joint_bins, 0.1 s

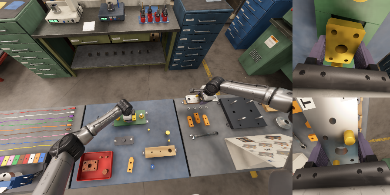R joints 82 63 -117 90 86 -56 -55, 479 -455 1019, 0 0 -100, 99 -11 0, 58. L joints 45 18 -75 77 53 -80 -40, 482 63 913, -6 -4 -100, 99 -11 -6, 58. Torso joints 560. Base. Camera 222 -12 1690, 45 -9 -89, -19 -98 0

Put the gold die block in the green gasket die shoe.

128 128 128 128 128 128 128 130 128 128 128 127 128 129 127 130 128 128 128 128
